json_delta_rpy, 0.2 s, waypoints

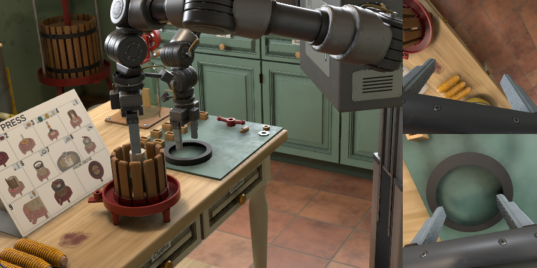R 439 -426 62, 0 0 -100, -59 -81 0, 86. L 594 152 331, 0 0 -100, 0 100 0, 110. Base. Camera 573 1552 916, -8 -92 -39, -99 12 -6

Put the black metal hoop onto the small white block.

{"right": {"position": {"x": -0.1, "y": 0.0, "z": -25.8}, "rotation": {"roll": 0.3, "pitch": -0.3, "yaw": -0.4}, "grip": 1.00}, "left": {"position": {"x": 0.1, "y": 0.2, "z": -0.1}}, "base": {"forward": 0.6, "left": -0.1, "turn_left": -0.1}}
